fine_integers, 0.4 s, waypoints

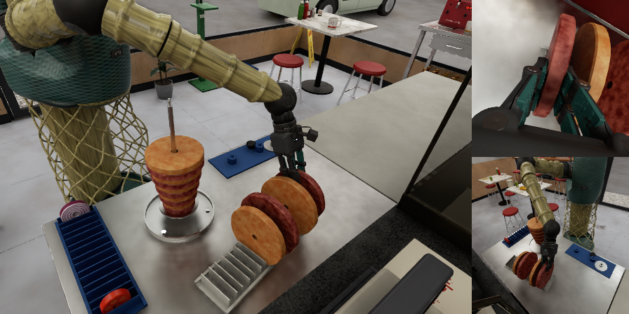R 984 -182 173, 36 -11 -93, -30 -95 0, 20. Camera 1090 -872 744, -31 73 -60, 90 42 5
98431,-18217,17324,29961,-4607,5869,1986

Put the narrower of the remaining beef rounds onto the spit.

97195,-17622,31813,28920,-3978,5624,1201
